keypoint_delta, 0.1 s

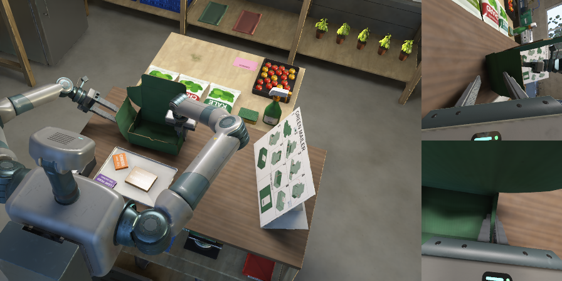R -23 1495 1206, 5 99 15, 96 0 -28, 9. L -320 1460 1287, 85 52 -10, 50 -85 -17, 66. Base. Camera 1529, 5 78 62, 100 -7 0

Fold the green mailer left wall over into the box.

R500510501508500494491500499 L535492489500497500502498499 B500500500
